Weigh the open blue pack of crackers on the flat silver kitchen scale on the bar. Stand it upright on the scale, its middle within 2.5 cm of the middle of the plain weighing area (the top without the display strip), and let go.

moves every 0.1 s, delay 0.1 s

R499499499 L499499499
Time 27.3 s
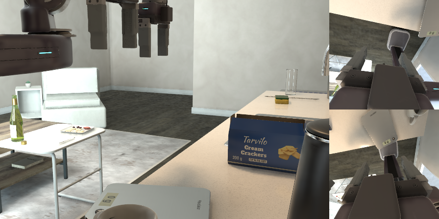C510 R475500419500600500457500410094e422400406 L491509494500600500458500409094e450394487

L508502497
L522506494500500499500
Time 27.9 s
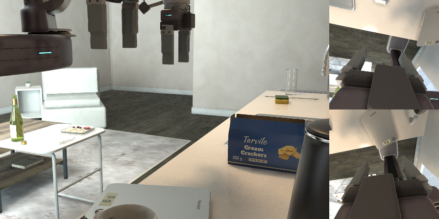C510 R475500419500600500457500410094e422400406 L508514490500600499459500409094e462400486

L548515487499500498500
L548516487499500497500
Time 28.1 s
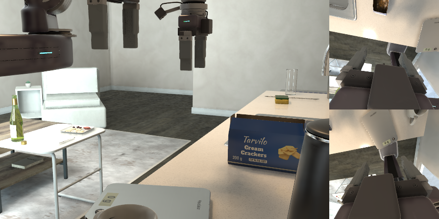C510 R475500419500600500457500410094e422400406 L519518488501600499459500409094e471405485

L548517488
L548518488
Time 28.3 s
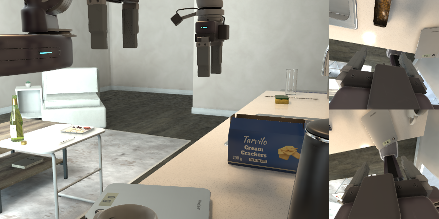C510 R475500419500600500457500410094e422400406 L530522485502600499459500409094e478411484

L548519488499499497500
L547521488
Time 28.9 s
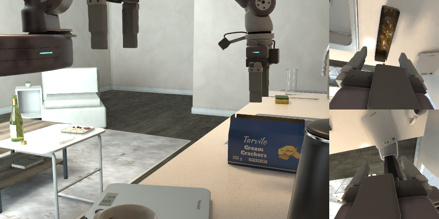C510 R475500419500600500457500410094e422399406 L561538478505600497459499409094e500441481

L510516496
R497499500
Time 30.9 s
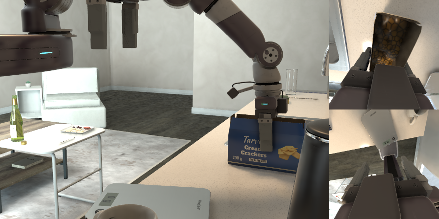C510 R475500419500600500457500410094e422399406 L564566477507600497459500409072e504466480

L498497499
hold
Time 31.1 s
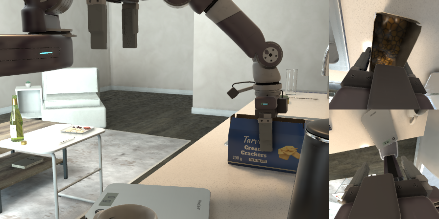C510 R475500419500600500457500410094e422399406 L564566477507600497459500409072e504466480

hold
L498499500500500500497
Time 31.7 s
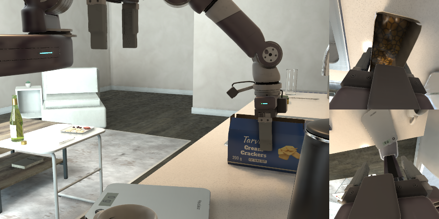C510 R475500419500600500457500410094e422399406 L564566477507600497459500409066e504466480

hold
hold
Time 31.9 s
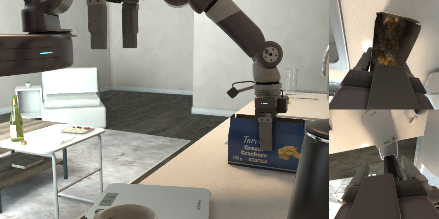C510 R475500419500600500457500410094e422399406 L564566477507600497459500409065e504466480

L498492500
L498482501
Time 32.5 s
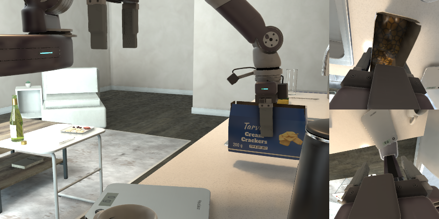C510 R475500419500600500457500410094e422399406 L564556477507600497459500409065e504457480

hold
hold
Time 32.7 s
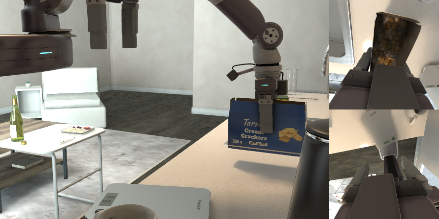C510 R475500419500600500457500410094e422399406 L564555477507600497459500409065e503456480

R497500497 L497498497500501500500
R492499486 L488497489500504500500
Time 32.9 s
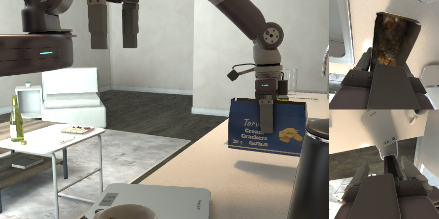C510 R475500419500600500457500410094e422399406 L564555477506600497458500409065e503456480

R485499473 L478496479501506500500
R480499461 L467495469501509500500
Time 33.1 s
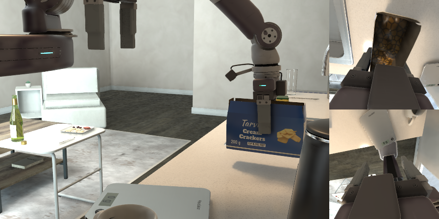C510 R472500414500600500457500410094e420398403 L560555473506600497454500411065e502451477

R477499455 L460495463500511500500
R476498454 L458496461500512501500
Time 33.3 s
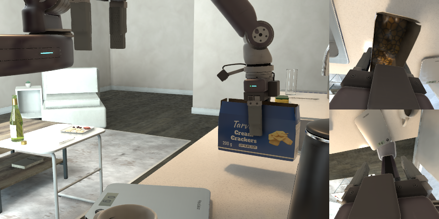C510 R468500404500600501457501410094e416396399 L552554465507600497447501415065e499445472

R477499456 L458497462500512501500
R482499464 L458498462500513501500
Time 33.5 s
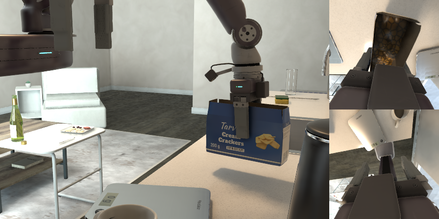C510 R463500394501600501457501410094e413395396 L543553456506600496440501420065e496441467

R487499474 L458499462500513501500
R492499486 L458499462499512501500
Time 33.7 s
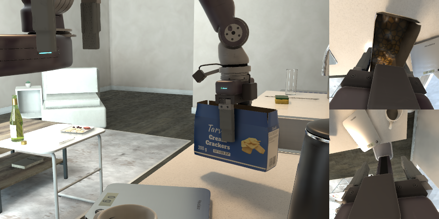C510 R461500390501600501457501410094e411395395 L537553450505600496434501425065e495439464

R496499495 L458499462499512501500
L458500462500512501500
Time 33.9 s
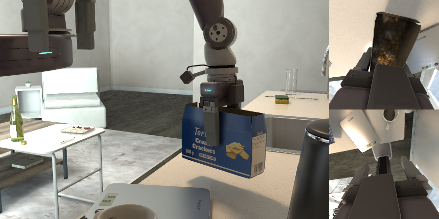C510 R460500387500600501457501410094e410395394 L528553442505600495427500431065e491436459

L458501462500512500500
L458501461500512500500
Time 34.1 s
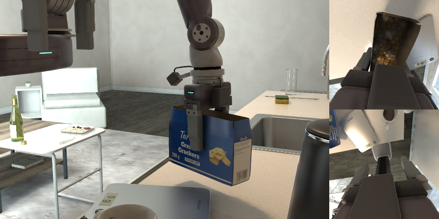C510 R460500387500600500457500410094e410395394 L517554431505600495420501440065e485434450

L458502462500512501500
L462504465499512501500
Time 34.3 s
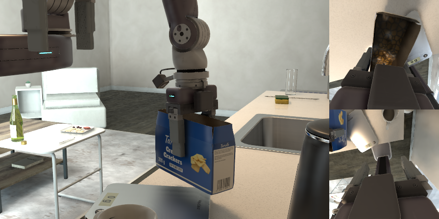C510 R460500387500600500457500410094e410395394 L508554423504600495415501447065e480433443

L466506469499510501500
L473507475500507501500
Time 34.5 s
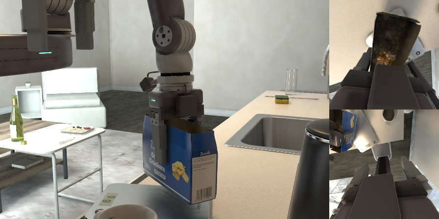C510 R460500387500600500457500410094e410395394 L503555417504600494412501453065e478434441

L481508482500504500500
L489509490
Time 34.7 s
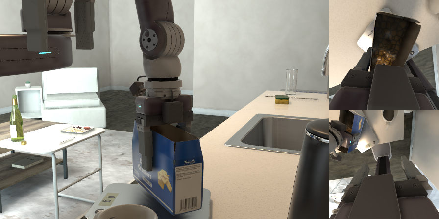C510 R460500387500600500457500410094e410395394 L497558412503600495410501457065e474436435

L495509496
L499508500
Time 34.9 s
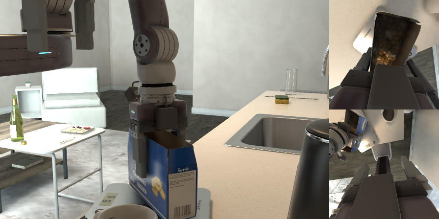C510 R460500387500600500457500410094e410395394 L496560411503600494410501457065e474437434

L500505501
hold
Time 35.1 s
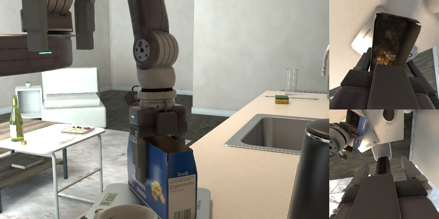C510 R460500387500600500457500410094e410395394 L496561411503600494410500457065e474439433

hold
hold
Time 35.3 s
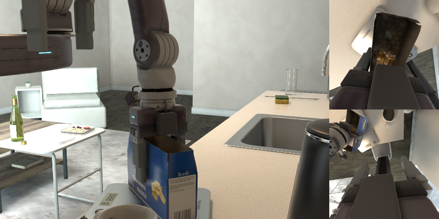C510 R460500387500600500457500410094e411395394 L496561411503600494410500457065e474439433

hold
hold
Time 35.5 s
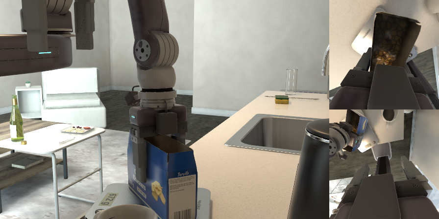C510 R460500387500600500457500410094e411395394 L496561411503600494410500457065e474439433

hold
hold
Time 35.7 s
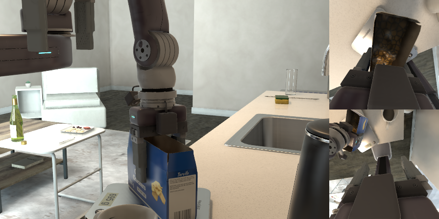C510 R460500387500600500457500410094e411395394 L496561411503600494410500457065e474439433

hold
R499499501 L499502501500500500529
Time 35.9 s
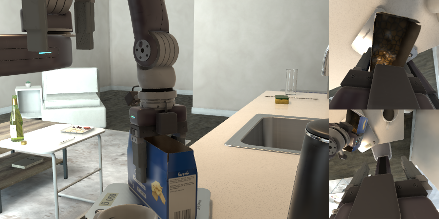C510 R460500387500600500457500410094e411395394 L496561411503600494410500457065e474439433

hold
hold
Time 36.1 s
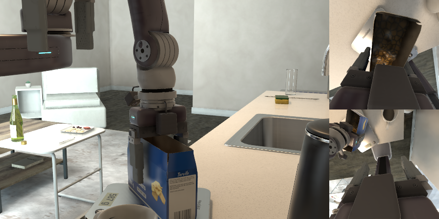C510 R460500387500600500457500410094e410395394 L496562411503600494410500457094e474439433

hold
L499492501
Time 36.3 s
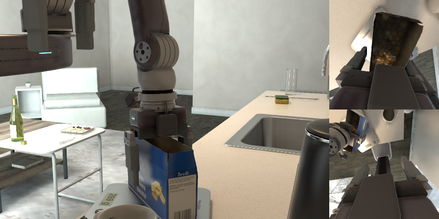C510 R460500387500600500457500410094e410395394 L496562411503600494410500457094e474439433

L498479502
L498465503
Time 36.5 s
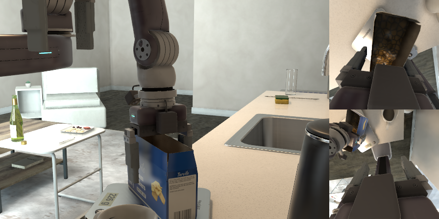C510 R460500387500600500457500410094e410395394 L496558411503600494410500457094e473436434

R499499501 L497455504
L498449504
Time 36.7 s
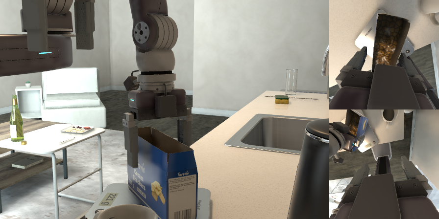C510 R460500387500600500457500410094e410395394 L496549411503600494410500457094e470428437

L498447503
L498452503
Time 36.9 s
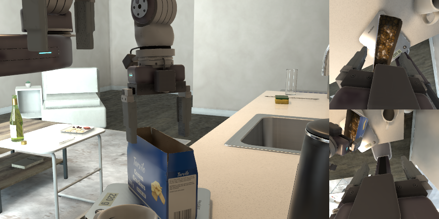C510 R460500387500600500457500410094e410395394 L495537412504600494410501457094e467419441

L499461502
L499475501
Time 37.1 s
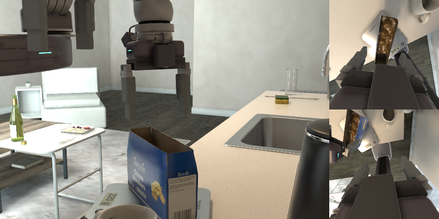C510 R460500387500600500457500410094e410395394 L495528412504600494410501457094e463414444

L499489501
hold
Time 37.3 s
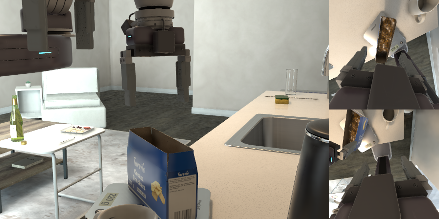C510 R460500387500600500457500410094e411395394 L495526412503600494410500457094e462412445

hold
hold
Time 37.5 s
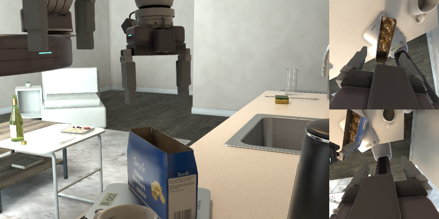C510 R460500387500600500457500410094e411395394 L495526412503600494410500457094e462412445

hold
hold
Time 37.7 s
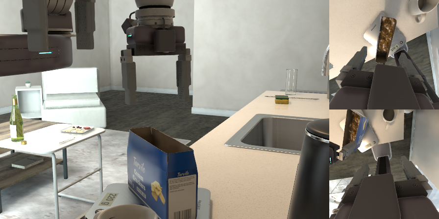C510 R460500387500600500457500410094e410395394 L495526412503600494410500457094e462412445

L499500501
hold
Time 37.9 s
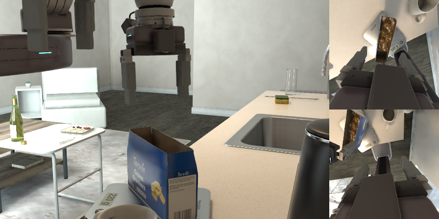C510 R460500387500600500457500410094e410395394 L495526412503600494410500457094e462412445

hold
L499499501
